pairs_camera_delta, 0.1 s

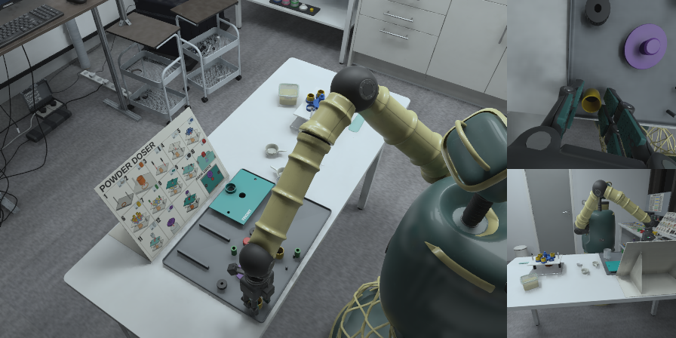R 10 372 1209, 1 67 75, 68 -55 49, 35. Base. Camera 1185, -1 -67 -75

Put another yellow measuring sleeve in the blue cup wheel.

position x=+0 y=+0 z=-1 rotation rx=+0.0 ry=-0.2 rz=-0.2 | base forward=+0 left=+0 turn_left=+0.0
